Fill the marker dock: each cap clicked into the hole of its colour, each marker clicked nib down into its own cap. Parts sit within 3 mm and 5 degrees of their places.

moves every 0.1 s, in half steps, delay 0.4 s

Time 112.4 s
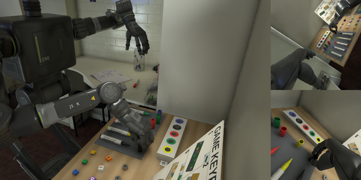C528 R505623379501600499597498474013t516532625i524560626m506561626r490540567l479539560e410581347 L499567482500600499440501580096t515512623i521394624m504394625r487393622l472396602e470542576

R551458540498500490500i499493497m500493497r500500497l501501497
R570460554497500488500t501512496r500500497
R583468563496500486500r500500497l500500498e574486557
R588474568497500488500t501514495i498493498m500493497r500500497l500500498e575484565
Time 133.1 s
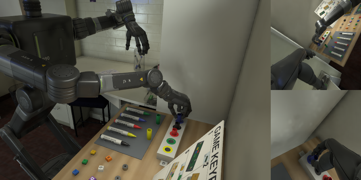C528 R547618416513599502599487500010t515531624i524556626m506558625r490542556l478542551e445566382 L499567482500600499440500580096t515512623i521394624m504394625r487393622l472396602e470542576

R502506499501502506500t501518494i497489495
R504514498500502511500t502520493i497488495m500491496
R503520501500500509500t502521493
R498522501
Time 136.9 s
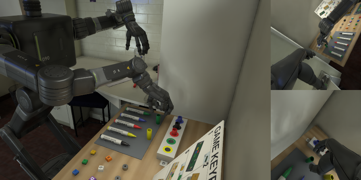C528 R526618421502600499597498474041t515519624i524575625m507575625r490540566l479540559e442564374 L499567482500600499440500580096t515512623i521394624m504394625r487393622l472396602e470542576

R497504499t500504500i500495500m500495500
Rt500504500i500495500m500495500
Rt500504500i500495500m500495500
Rt499504500i500495500m500495500
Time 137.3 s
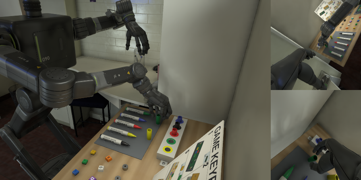C528 R526623421502600499597498474030t515524624i524569625m507568625r490540566l479540559e442566374 L499567482500600499440501580096t515512623i521394624m504394625r487393622l472396602e470542576

Rt499504500i500494500m500495500
Rt500504500i500494500m500495500
Rt500505500i500494500m500495500
Rt500500499i500494500m499500500
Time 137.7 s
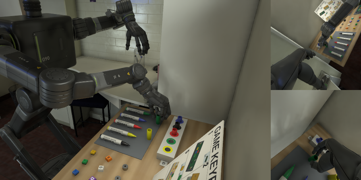C528 R526623421502600499597498474020t516528624i524563626m507562625r490540566l479540559e441567375 L499567482500600499440501580096t515512623i521394624m504394625r487393622l472396602e470542576

Rt501507498i499497498m499497498
R497494499t501514496i498495498m499494497r500500497l500500498
R498488496t502518495i498495497m500493497
R500474485499500498500t501513496m500495498r500500497l501500497
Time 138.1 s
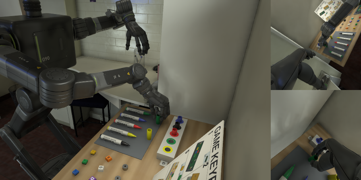C528 R526623421502600499597498474013t515530625i525557626m507558626r490540566l479540559e441567375 L499567482500600499440501580096t515512623i521394624m504394625r487393622l472396602e470542576

R501462469500500496500r500500497
R506452445499500492500r500500497l501501498
R509448423498500490500t501512497l500501498
R513452407498500490500r500500497l500500498e475472450
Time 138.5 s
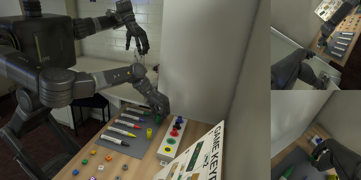C528 R526622421502600499597498475011t515532624i524557626m506558625r490540563l478540557e441566374 L499567482500600499440500580096t515512623i521394624m504394625r487393622l472396602e470542576

R514462399498500490500l500500498
R515478401498500490500
R512498409498500490500r500501498l500501498
R508512426498500490500
